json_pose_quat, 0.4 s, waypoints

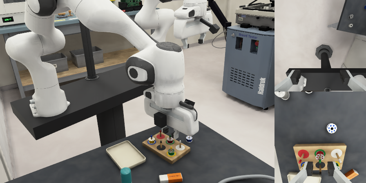R 721 -216 55, 0 0 -100, 100 0 0, 29. L 557 100 256, 0 0 -100, 0 -100 0, 80. Camera 1193 -709 516, -71 56 -42, 64 77 -6
{"right": {"position": [0.721, -0.216, 0.055], "rotation": [0.000, 0.708, 0.706, 0.002], "gripper": 0.029}, "left": {"position": [0.557, 0.100, 0.256], "rotation": [0.000, 1.000, 0.000, 0.000], "gripper": 0.080}}

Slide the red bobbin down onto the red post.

{"right": {"position": [0.721, -0.216, 0.034], "rotation": [0.001, 0.709, 0.705, 0.002]}, "left": {"position": [0.558, 0.100, 0.256]}}
